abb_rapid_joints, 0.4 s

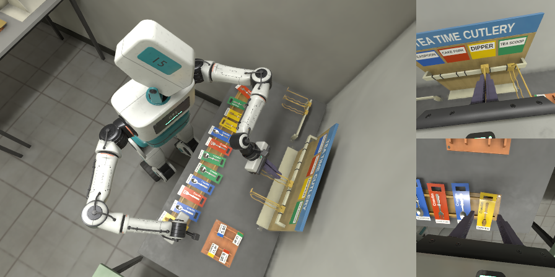R joints 102 50 -114 92 101 -83 25, 463 -308 73, -14 -3 -99, 22 -98 0, 67. L joints 110 25 -97 97 54 -88 89, 640 144 311, 77 24 -59, 30 -95 0, 4. Torso joints 300. Base. Camera 543 -257 1311, -21 29 -93, 71 70 5
T_ROB_R: MoveAbsJ [102.0,50.4,-113.6,91.7,101.1,-82.8,25.4], vmax, fine, tool0;
T_ROB_R: g_MoveTo 66.7;
T_ROB_L: MoveAbsJ [109.9,25.5,-96.9,96.7,54.4,-88.1,88.9], vmax, fine, tool0;
T_ROB_L: g_MoveTo 4.1;
Set_torso [300.2];
Set_base [0.0,0.0,0.0];

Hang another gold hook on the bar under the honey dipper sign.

T_ROB_L: MoveAbsJ [108.8,25.0,-97.0,94.3,54.0,-86.9,88.2], vmax, fine, tool0;
T_ROB_L: g_MoveTo 0.0;
